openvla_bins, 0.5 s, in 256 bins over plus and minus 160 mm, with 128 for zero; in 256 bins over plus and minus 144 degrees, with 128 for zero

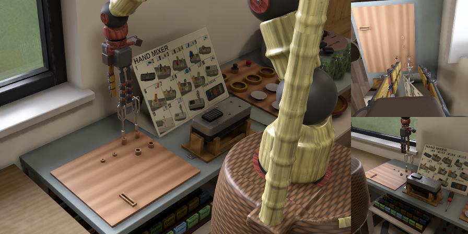R -183 -73 1602, -1 82 57, -70 -42 58, 53. Base. Camera 1038, 5 -84 -55

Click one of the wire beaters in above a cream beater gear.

128 145 135 128 127 127 102 128 128 128
